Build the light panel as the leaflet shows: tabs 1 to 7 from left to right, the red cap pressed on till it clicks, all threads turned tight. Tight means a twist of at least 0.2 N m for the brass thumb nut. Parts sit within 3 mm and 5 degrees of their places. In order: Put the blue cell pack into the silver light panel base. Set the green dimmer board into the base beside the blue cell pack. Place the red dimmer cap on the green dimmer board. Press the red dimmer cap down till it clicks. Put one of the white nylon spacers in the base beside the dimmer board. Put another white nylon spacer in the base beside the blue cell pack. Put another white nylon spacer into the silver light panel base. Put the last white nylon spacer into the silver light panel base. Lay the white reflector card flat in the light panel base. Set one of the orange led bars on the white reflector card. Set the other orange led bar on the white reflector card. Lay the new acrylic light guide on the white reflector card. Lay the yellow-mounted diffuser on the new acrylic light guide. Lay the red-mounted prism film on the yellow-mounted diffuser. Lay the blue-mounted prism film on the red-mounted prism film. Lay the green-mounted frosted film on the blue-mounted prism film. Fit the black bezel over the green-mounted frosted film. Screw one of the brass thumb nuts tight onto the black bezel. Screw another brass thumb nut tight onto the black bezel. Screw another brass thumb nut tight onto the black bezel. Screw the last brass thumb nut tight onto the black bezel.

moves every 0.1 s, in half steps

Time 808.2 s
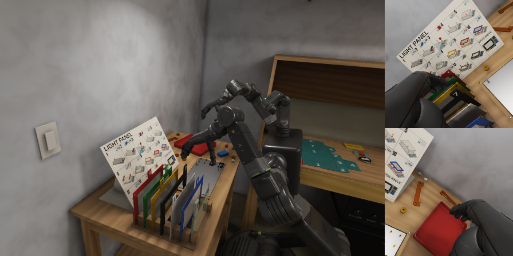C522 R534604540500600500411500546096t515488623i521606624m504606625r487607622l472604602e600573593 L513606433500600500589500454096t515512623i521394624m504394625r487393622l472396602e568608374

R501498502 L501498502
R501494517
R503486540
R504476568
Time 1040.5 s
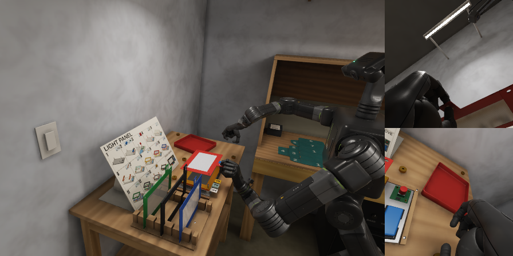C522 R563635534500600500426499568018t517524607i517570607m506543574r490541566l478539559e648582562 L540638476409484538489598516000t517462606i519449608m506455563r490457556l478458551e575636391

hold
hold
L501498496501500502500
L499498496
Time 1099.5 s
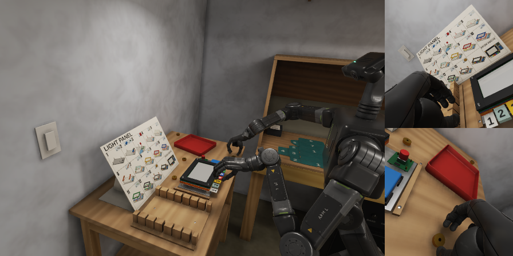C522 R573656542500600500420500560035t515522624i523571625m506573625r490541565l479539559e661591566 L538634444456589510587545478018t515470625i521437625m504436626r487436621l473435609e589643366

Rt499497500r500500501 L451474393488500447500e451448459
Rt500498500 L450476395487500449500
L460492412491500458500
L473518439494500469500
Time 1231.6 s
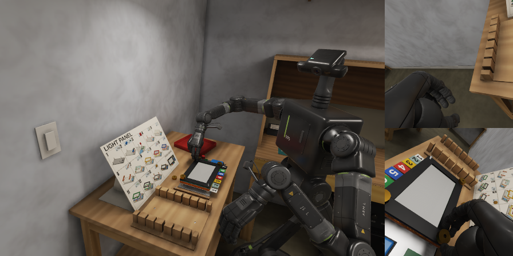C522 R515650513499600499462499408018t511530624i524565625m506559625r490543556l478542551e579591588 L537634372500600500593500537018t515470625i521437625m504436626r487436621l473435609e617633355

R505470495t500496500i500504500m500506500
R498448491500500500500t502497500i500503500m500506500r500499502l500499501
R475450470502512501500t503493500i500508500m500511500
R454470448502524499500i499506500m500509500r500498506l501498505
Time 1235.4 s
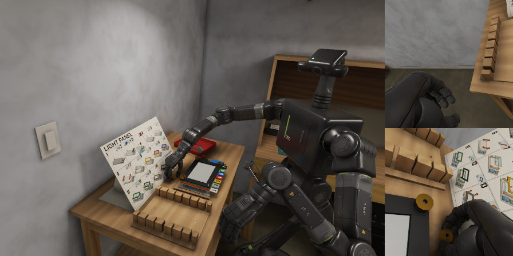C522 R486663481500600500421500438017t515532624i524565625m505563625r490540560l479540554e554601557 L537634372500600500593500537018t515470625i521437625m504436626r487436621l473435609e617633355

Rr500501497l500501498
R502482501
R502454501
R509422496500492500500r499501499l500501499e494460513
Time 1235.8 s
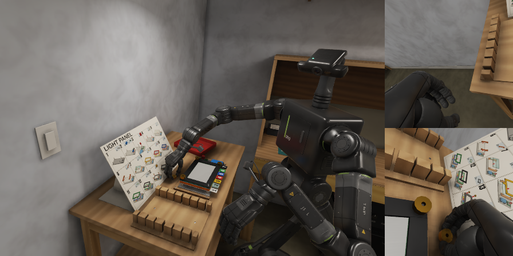C522 R486660481500600500421500438017t515532624i524565625m506563625r491541557l479540552e554600557 L537634372500600500593500537018t515470625i521437625m504436626r487436621l473435609e617633355

R524404488500478500500e494452515
R547408472500460500500
R568428459500440500500t501516495i498490497r500501499l500501499
R583454448500426500500
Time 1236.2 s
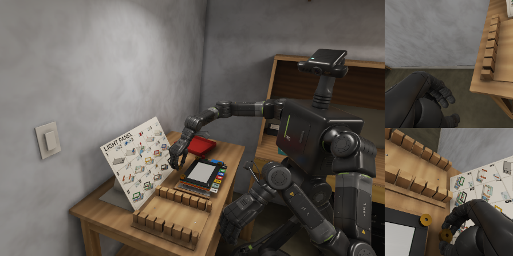C522 R494643476499600500438500422017t515532624i524565625m506563625r490542557l478542551e553592560 L537634372500600500593500537018t515470625i521437625m504436626r487436621l473435609e617633355

R588476444500420500500
R591488442499418498500
R590494444499420498500
R590496444499420498500e483510458
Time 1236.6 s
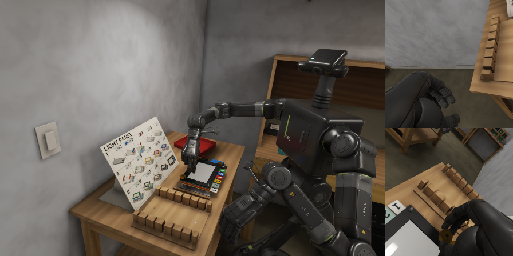C522 R510640465500600500487500401017t515532624i524564625m506563625r490542556l478542551e551594556 L537634372500600500593500537018t515470625i521437625m504436626r487436621l473435609e617633355

R588496446500422500500e480508451
R575502452500432500500e482508452
R558516464500448500500
R534522481500468500500
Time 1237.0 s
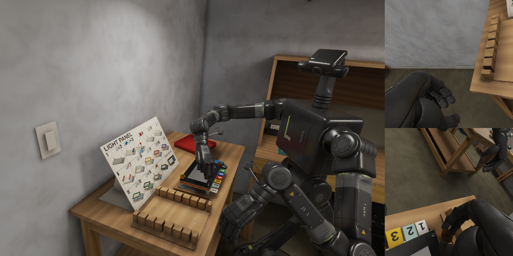C522 R525641456499600500532500405017t515532624i524564625m506563625r490542556l478542551e548595547 L537634372500600500593500537018t515470625i521437625m504436626r487436621l473435609e617633355

R517514492
hold
hold
hold
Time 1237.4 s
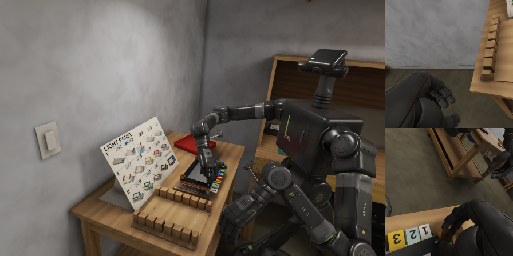C522 R527643455499600500538500408017t515532624i524564625m506563625r490542556l478542551e548597545 L537634372500600500593500537018t515470625i521437625m504436626r487436621l473435609e617633355

hold
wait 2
R503498505
hold
hold
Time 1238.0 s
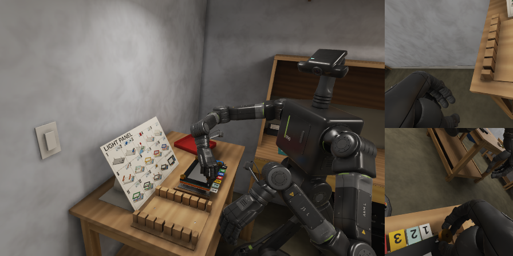C522 R527643455500600500538500407017t515532624i524564625m506563625r490542556l478542551e548597546 L537634372500600500593500537018t515470625i521437625m504436626r487436621l473435609e617633355

hold
hold
R499502502498500499500
R499506502496500499500
R501510502
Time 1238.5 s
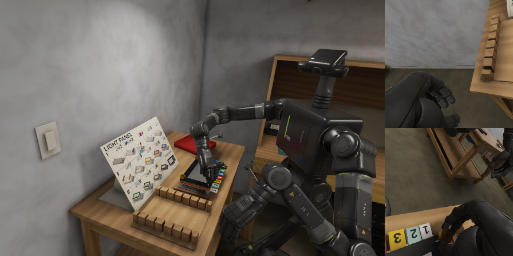C522 R527644455500600498538498407017t515532624i524564625m506563625r490542556l478542551e548598546 L537634372500600500593500537018t515470625i521437625m504436626r487436621l473435609e617633355

R501510502496500499500
R501510504496500499500t500516495r500501500
R499510504
R501510502499500498500
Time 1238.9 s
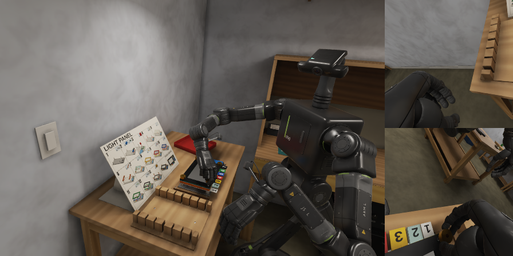C522 R526647455501600497538496407017t514532624i524564625m506563625r490543556l478542551e549600546 L537634372500600500593500537018t515470625i521437625m504436626r487436621l473435609e617633355

R502510501
R502508501
R501508502
R501510502
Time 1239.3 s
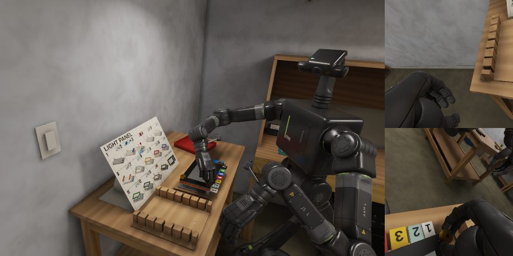C522 R526648455502600496538496408017t513532624i524564625m506563625r490543556l478542551e549601546 L537634372500600500593500537018t515470625i521437625m504436626r487436621l473435609e617633355

R501498502
hold
hold
Rt503517494
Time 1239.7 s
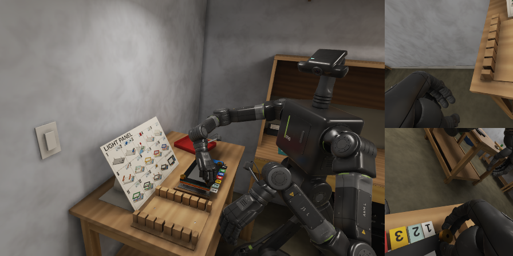C522 R526648455502600496538496408017t513532624i524564625m506563625r490543556l478542551e549601546 L537634372500600500593500537018t515470625i521437625m504436626r487436621l473435609e617633355

hold
hold
R503482503
R503468503
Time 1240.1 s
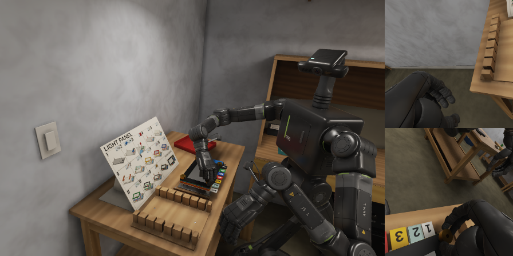C522 R526647455502600496538496408017t514532624i524564625m506563625r490543556l478542551e549600546 L537634372500600500593500537018t515470625i521437625m504436626r487436621l473435609e617633355

R501464502
R501476502
R502490501
R502500501
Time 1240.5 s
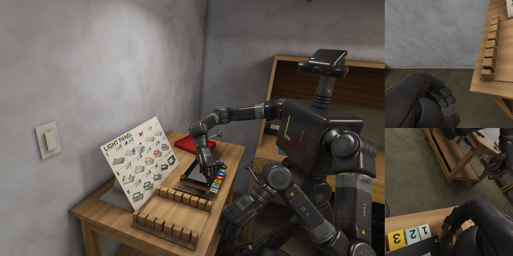C522 R526643455502600496538496408017t514532624i524564625m506563625r490543556l478542551e549598546 L537634372500600500593500537018t515470625i521437625m504436626r487436621l473435609e617633355

hold
R503502503
Rt503517495i498490497
hold
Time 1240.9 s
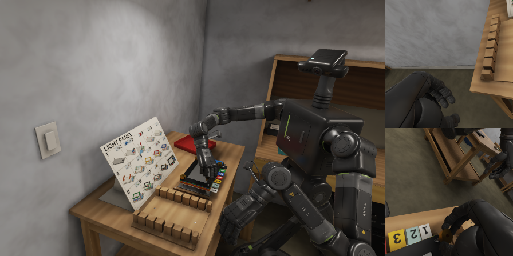C522 R526644455502600496538496408017t514532624i524564625m506563625r490543556l478542551e549599546 L537634372500600500593500537018t515470625i521437625m504436626r487436621l473435609e617633355

hold
hold
R501502502498500501500
R501506502
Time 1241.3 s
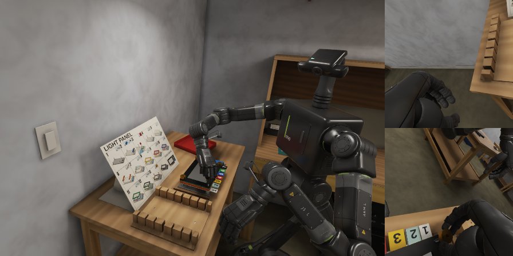C522 R526644455501600496538495408017t514532624i523564625m506563625r490543556l478542551e549599546 L537634372500600500593500537018t515470625i521437625m504436626r487436621l473435609e617633355

R503508503499500504500
R503508503499500504500
R503510503499500504500
R501510502
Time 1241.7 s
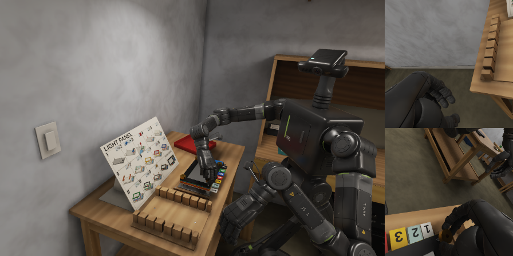C522 R527646455499600495538496408017t514532624i523564625m506563625r490543556l478542551e550600547 L537634372500600500593500537018t515470625i521437625m504436626r487436621l473435609e617633355

R502510501499500502500
R502510501
R504510501
R503508503
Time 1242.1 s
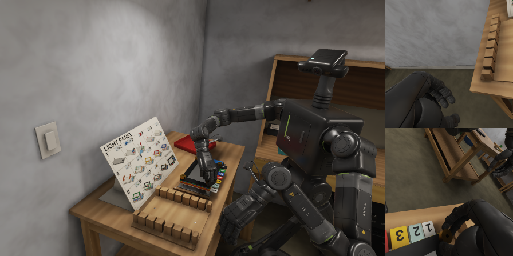C522 R527648455499600495538496408017t514531624i523564625m506563625r490543556l478542551e550601547 L537634372500600500593500537018t515470625i521437625m504436626r487436621l473435609e617633355

R501510502
R501510502
hold
R501498502
hold
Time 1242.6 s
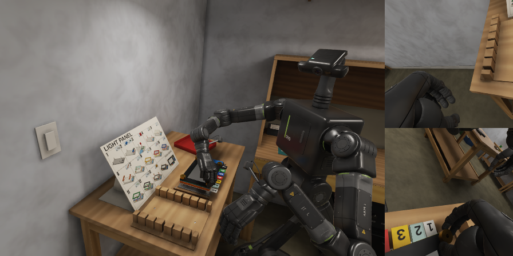C522 R527650455499600495538496408017t514531624i523564625m506563625r490543556l478542551e550602547 L537634372500600500593500537018t515470625i521437625m504436626r487436621l473435609e617633355

hold
hold
hold
hold
R501498502498536499500t503520493i498488496m501490495
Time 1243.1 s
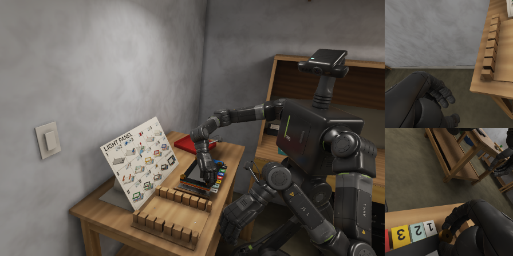C522 R527650455499600495537496407017t514531624i523564625m506563625r490543556l478542551e550602547 L537634372500600500593500537018t515470625i521437625m504436626r487436621l473435609e617633355

R501498502499572498500t503523492i498487496m500489495
R503498503497594495500t503524491e525506553
R506498502497594495500e528534533
R506500500497596495500i498486495e536572512
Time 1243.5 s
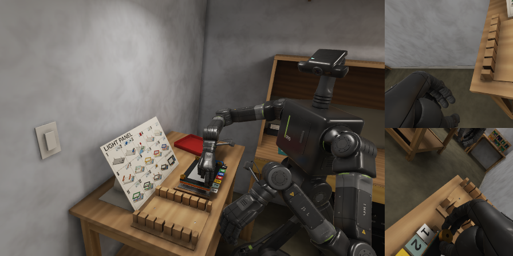C522 R527650455498600495478495402016t514532624i524564625m506563625r490543556l478542551e554604555 L537634372500600500593500537018t515470625i521437625m504436626r487436621l473435609e617633355

R504500499497602495500e542600485
R504498501498612493500
R504498501498620493500
R502498501498624493500t505520493i497488496
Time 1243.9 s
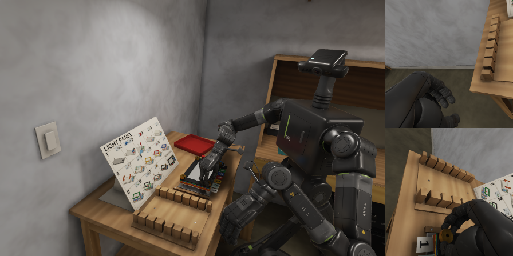C522 R527650455499600495418496443016t513533624i524563625m506563625r490543556l478542551e560620550 L537634372500600500593500537018t515470625i521437625m504436626r487436621l473435609e617634355

R502498499498626493500t502509497i499494498m500495498
R502498499500626494500t499500500i501500500m500501500
R504498499501596496500t499500500i500501500
R504498501501550498500t500499500i500502500m500502500
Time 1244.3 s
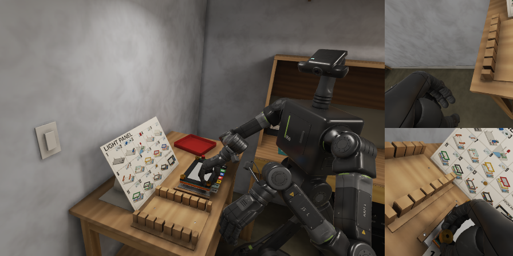C522 R527650455498600494400499507020t512530624i525564625m506565625r490543556l478542551e560629530 L537634372500600500593500537018t515470625i521437625m504436626r487436621l473435609e617633355

Rt501499500i499502500m500502500
Rt501497500i500504500m500503500
R491498495507496504500t502494500i500506500m500504500r500498503l501498502
R474496482512492510500i500504500r500497504l500499503
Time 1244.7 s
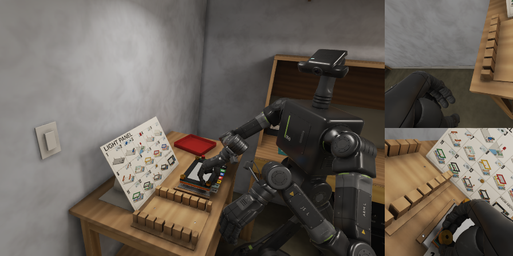C522 R526650454497600496401497512029t513525624i524570625m506569625r490542558l479541552e560629528 L537634372500600500593500537018t515470625i521437625m504436626r487436621l473435609e616634355

R467494478511488511500i500501500m501501500r500498506l501498506
R466496487506486508500t502501500l500499503
R471498500501486502500t501504500
R473498509500488500500t501506499r500500502l500500502
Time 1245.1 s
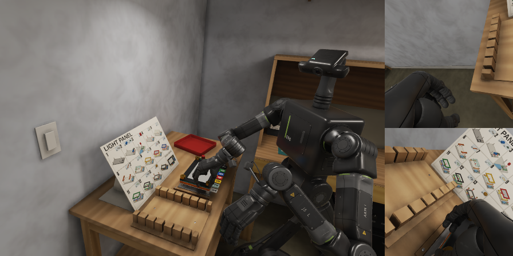C522 R521649451493600500400493504037t517518625i524570625m506569625r490540562l478540556e558626526 L538634371500600500593500537018t515470625i521437625m504436626r487436621l473435609e617634355

R477498516500488500500t499508499r500500502
R483500522500486500500t496508499r500500502
R493500527500486500500t494507499r500500502l500500502
R502500530500486500500t492503500
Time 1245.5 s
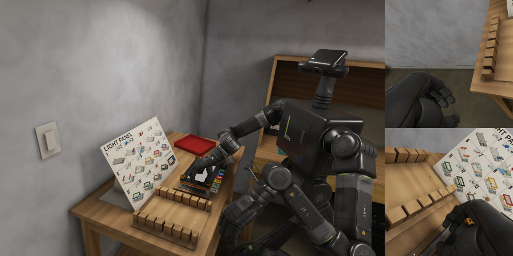C522 R517649454493600499400493496026t520529624i524570625m507569625r490540565l478540558e558625531 L537634371500600500593500537018t515470625i521437625m504436626r487436621l473435609e616634355

R513500527500486500500t492499500
R522500519500486500500t493495501l501499501
R527500507500486500500t496494501
R528500497500486500500t499492501
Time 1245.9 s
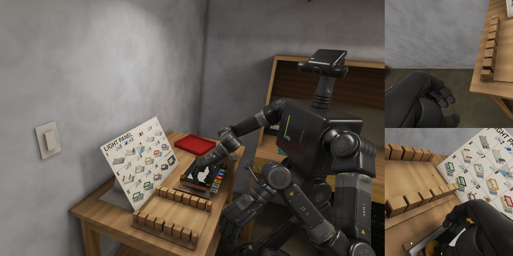C522 R520649457492600499401492486025t510530623i524570625m507569625r490540566l479539560e559625537 L537634372500600500593500537018t515470625i521437625m504436626r487436621l473435609e617634355

R527500491500486500500t501491501
R523500484500488500500t504491501e499496498
R517500478500488500500t505492501
R508498471498486499500t508495501
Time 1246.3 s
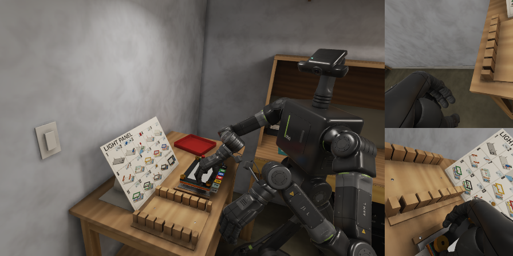C522 R524649455492600499403492479035t508520624i524570625m507569625r490540566l479539560e559624537 L537634372500600500593500537018t515470625i521437625m504436626r487436621l473435609e617633355

R496498470498486499500t510500501
R486498475500488500500t509504501
R480498484500488500500t507508500
R475498493500488500500t503510499
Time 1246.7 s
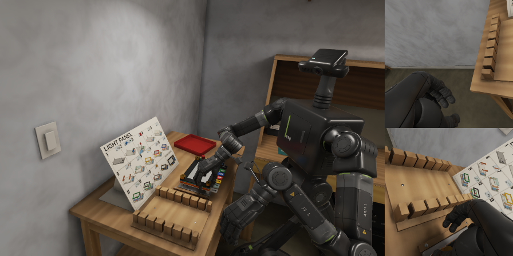C522 R522650449493600498405493469037t520518625i524570625m507569625r490540566l479539560e558624535 L538634371500600500593500537018t515470625i521437625m504436626r487436621l473435609e617633355

R474496505498486499500t500510499
R479496515498486501500t498507499
R485498523499488502500t496506499
R494500528500488500500t494503500
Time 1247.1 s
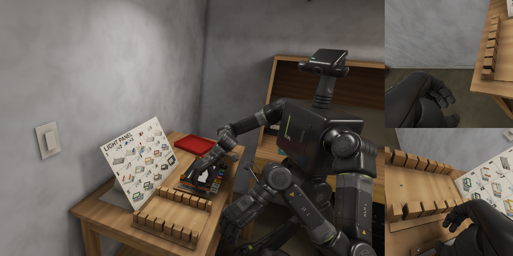C522 R518649451493600497408492461025t522530623i524570625m507569625r490540566l479539560e557622538 L537634371500600500593500537018t515470625i521437625m504436626r487436621l473435609e617633355

R505500526500486500500t492499500
R514500525500486500500t491495501
R522500519500486500500t492492501
R528502510500486500500t495489502
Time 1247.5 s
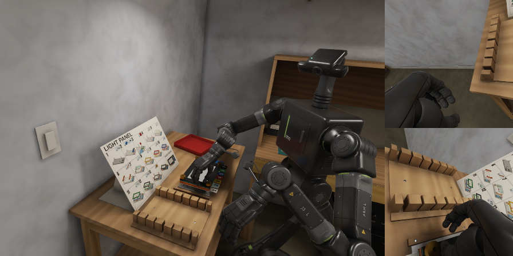C522 R520649455493600496412492453023t512532623i524570625m507569625r490540566l479539560e559621544 L537634372500600500593500537018t515470625i521437625m504436626r487436621l473435609e617633355

R531502500500486500500t498488502
R531502492501488498500t501488502
R522500489501490498500t503490501
R513498491t506494501
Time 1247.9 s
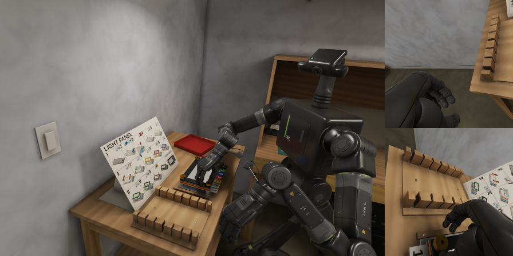C522 R524650454494600496416493447037t509518624i524570625m507569625r490540566l479539560e559621546 L537634372500600500593500537018t515470625i521437625m504436626r487436621l473435609e617633355

Rt508498501
Rt506502500
Rt505504500
R502498499t503505500
R505498489499494502500t503507500
